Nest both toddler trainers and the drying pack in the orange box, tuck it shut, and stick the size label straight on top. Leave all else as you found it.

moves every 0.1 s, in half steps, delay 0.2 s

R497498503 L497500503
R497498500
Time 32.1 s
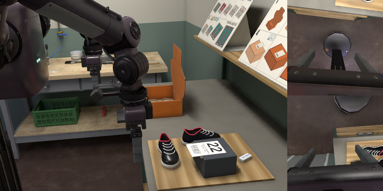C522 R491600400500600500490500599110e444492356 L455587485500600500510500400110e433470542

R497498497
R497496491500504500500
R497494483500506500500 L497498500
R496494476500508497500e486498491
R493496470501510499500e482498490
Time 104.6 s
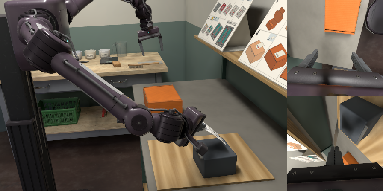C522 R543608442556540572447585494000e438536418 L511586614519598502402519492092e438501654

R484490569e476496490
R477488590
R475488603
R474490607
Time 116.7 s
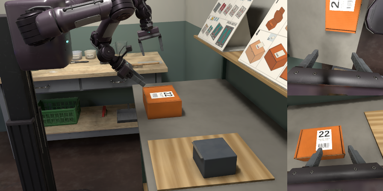C522 R497607554574567507509500400070e478515502 L511586614519598502402519492092e438501654

hold
R496498499
hold
hold
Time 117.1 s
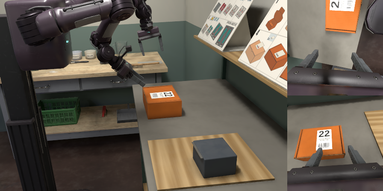C522 R496607555574567507509500400070e478516503 L511586614519598502402519492092e438501654

hold
hold
hold
hold
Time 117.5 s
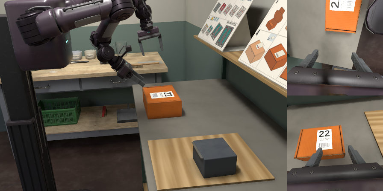C522 R496607555574567507509500400070e478515503 L511586614519598502402519492092e438501654

hold
hold
hold
hold
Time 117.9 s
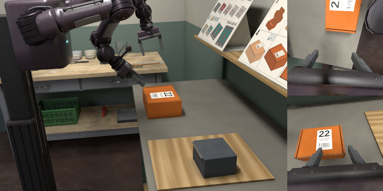C522 R496607555574567507509500400070e478515503 L511586614519598502402519492092e438501654

done
